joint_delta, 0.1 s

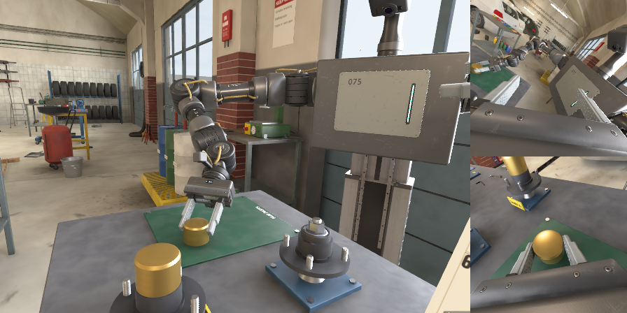R joints 85 56 -122 122 1 -44 -85, 568 -253 34, 77 29 -57, 35 -94 0, 55. L joints 46 45 -6 129 -59 47 -68, 350 159 357, -29 -95 -7, -89 24 38, 110. Torso joints 717. Base. Camera 963 131 314, -79 -57 -21, -59 81 3

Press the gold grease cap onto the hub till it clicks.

R546474514536420479569489 L499501501499500501499500 B500500500
